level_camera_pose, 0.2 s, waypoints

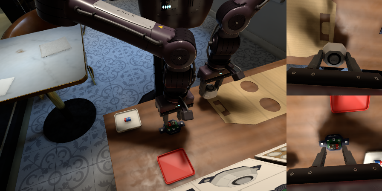R 63 484 310, 0 100 0, -95 0 -31, 42. L 224 480 435, 0 100 0, -95 0 -31, 57. Base. Camera 544, -7 75 66, 100 9 0
R516621328500600500405500469042 L556620359500600500405500469057 B500500500

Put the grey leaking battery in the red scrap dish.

R515626329501600500405501470042 L556620359500600500405500469048 B500500499
